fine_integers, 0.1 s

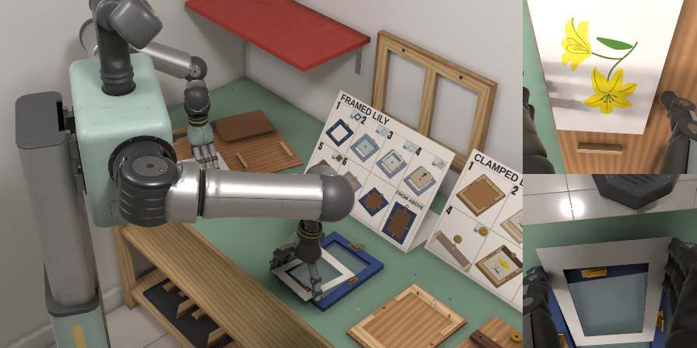R 429 -38 38, -18 0 -98, -42 90 8, 126, tips 0 -78 144, 23 67 147, 0 67 147, -23 67 147. L 289 514 40, 0 -2 -100, -13 99 -2, 126, tips 0 67 145, 23 -92 137, 0 -92 137, -23 -92 137. Base. Camera -1 -1373 1443, 20 77 -61, 97 -25 -1
42893,-3761,3849,6478,-28962,-584,12610,0,-7780,14378,2303,6665,14695,0,6677,14692,-2303,6696,14720,28891,51402,4041,2032,-31333,263,12610,0,6693,14494,2303,-9202,13692,0,-9216,13696,-2303,-9221,13692,0,0,0

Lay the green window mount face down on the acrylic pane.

42969,-3784,3575,6470,-28994,-399,11183,0,-6687,14807,2303,6016,14852,0,6025,14849,-2303,6076,14888,28903,51404,3501,2035,-31345,270,12610,0,6707,14485,2303,-9236,13669,0,-9225,13688,-2303,-9207,13762,0,-12,-4
